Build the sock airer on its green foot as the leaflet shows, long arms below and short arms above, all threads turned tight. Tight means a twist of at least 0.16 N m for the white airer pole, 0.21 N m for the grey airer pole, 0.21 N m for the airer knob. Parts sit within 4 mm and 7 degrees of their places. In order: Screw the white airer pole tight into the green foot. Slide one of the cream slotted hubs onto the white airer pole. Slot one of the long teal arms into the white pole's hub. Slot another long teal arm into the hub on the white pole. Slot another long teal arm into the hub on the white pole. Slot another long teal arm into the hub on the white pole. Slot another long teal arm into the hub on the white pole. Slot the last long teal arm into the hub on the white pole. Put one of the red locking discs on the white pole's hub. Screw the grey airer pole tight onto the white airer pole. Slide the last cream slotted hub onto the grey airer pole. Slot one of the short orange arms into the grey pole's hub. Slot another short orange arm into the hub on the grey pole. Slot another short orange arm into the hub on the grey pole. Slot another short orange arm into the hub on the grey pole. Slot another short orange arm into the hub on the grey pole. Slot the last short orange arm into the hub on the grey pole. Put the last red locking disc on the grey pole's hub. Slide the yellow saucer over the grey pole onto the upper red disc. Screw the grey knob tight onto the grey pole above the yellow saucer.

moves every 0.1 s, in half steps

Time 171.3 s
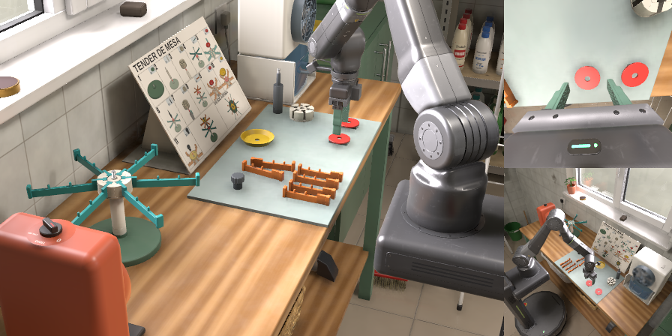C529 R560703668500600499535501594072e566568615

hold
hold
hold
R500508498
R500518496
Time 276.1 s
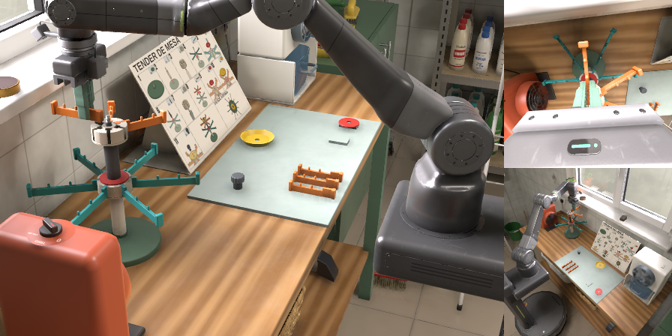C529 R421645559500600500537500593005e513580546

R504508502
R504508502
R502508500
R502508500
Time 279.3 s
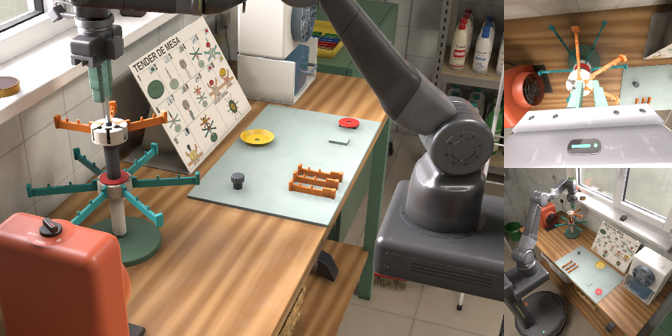C529 R432636562500600500535500594018e521571547

R600496534500492500500
R612502538500492500500
R618506538500494500500
R616512538500494500500
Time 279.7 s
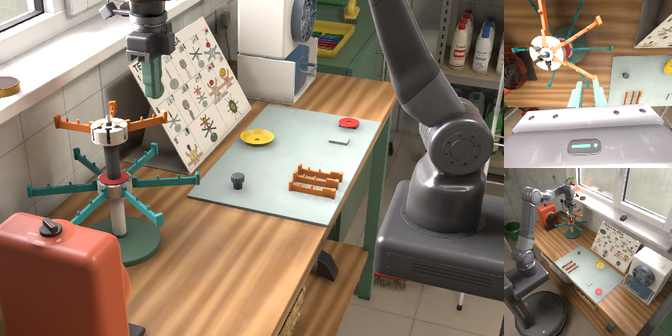C529 R456637570500600500529500596018e541556550

R616518538500494500500
R616524540500494498500
R616540538500496498500
R616558538500496500500
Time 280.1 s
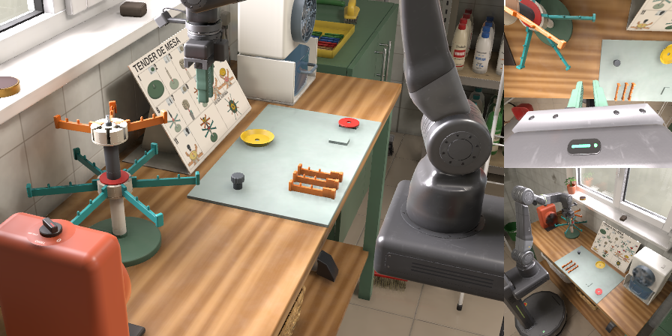C529 R480645579500600500526500597018e559547553

R616576538
R616586538
R616592538502502498500
R616592538
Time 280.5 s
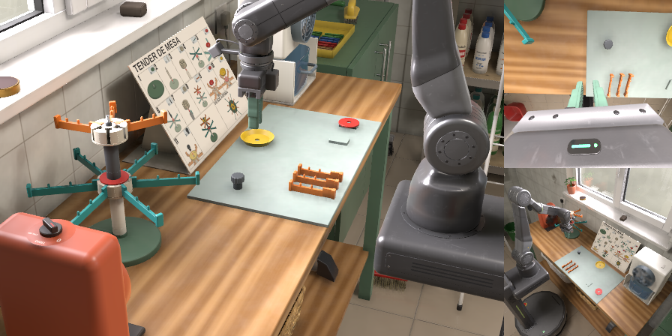C529 R506664587500600500525500597018e568544555

R616592536500504500500
R614592536500508500500
R608592536502510498500
R596592532502510498500
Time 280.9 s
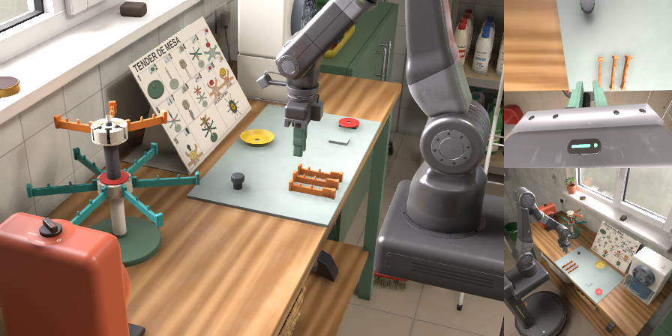C529 R530685595500600500531500595018e565546562

R578590526500510500500
R560582520500508500500
R536560512
R518538506502502500500
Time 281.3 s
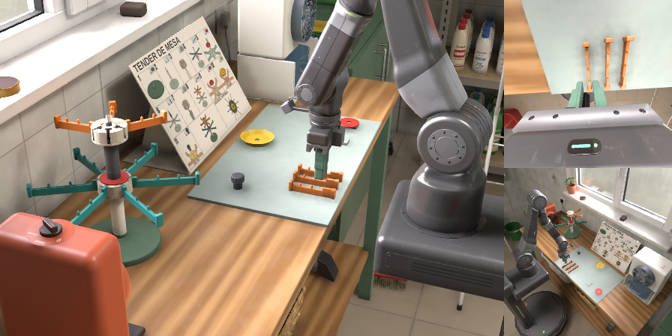C529 R541700599500600499535501594018e553553573

R508518500
R504506498
hold
hold
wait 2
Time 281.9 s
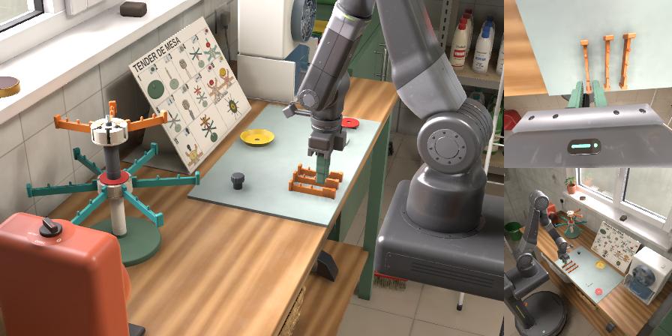C529 R541702599500600500536500593018e550554575

hold
R498500498
hold
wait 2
R502510500
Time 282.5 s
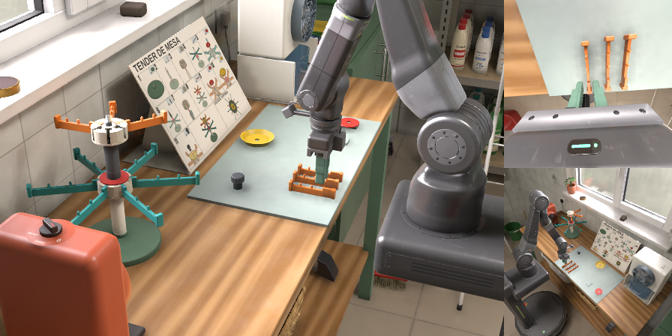C529 R541702599500600500536500593018e550554575

R502522502
R500530502
R500534500500502500500
R500530498
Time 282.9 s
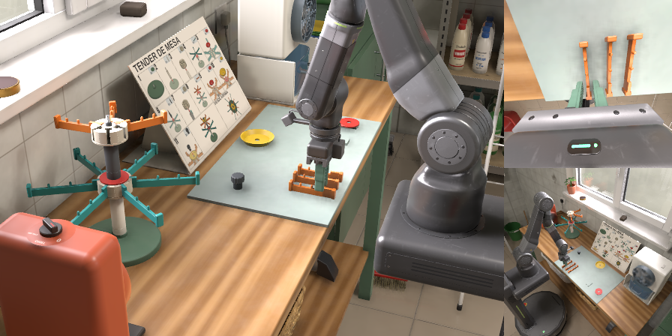C529 R541708599500600500536500593018e543559579

R502522498
R502512498
R502506500
hold
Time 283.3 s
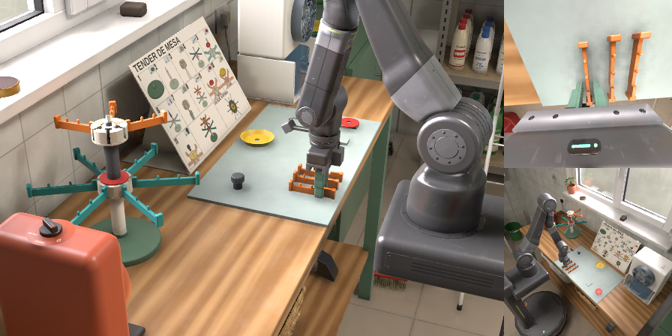C529 R541712599500600500537500593018e540562581

hold
R500498498500500500482
hold
hold
R502500500
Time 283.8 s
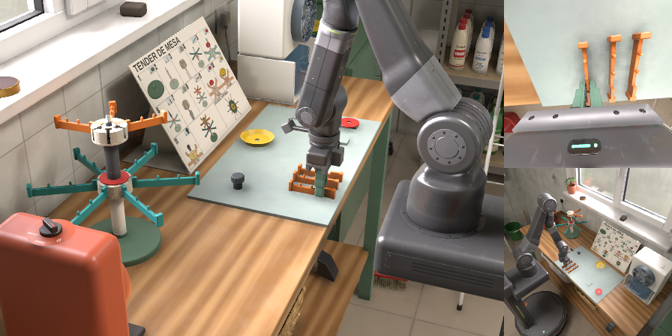C529 R541712599500600500537500593006e540562581

hold
hold
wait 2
R502486498
R500466498500498500500
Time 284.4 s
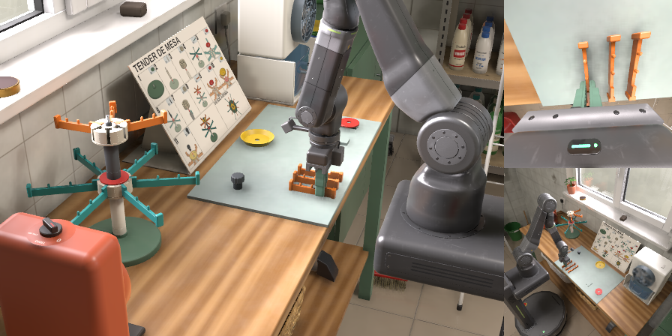C529 R541711599500600500537500593005e541561580

R494440494500496500500
R486420488500492500500
R468408474500482500500
R448404460500472500500
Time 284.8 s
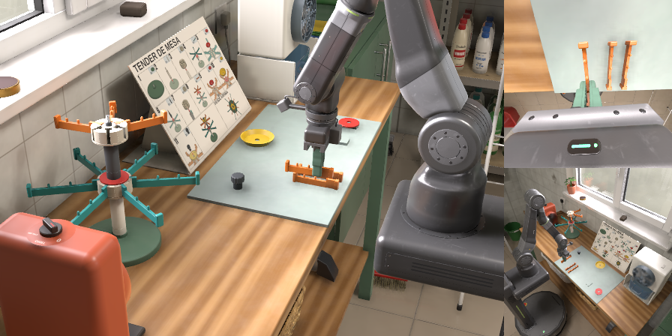C529 R537695596500600500530500596005e557550569

R426402448500464500500
R410402438500458500500
R396402432498456500500
R390402432498458500500
